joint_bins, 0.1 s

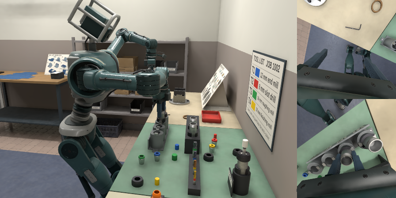R joints 93 38 -93 118 -89 88 -70, 380 -111 111, 0 0 -100, 50 86 0, 31. L joints -27 127 42 125 122 -79 54, 341 239 231, 0 0 -100, 0 -100 0, 110. Torso joints 392. Base. Camera 286 -1251 512, 2 96 -27, 100 -3 0

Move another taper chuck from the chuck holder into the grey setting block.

127 128 128 128 127 128 128 0 128 128 128 128 128 128 128 255 128 128 128 128
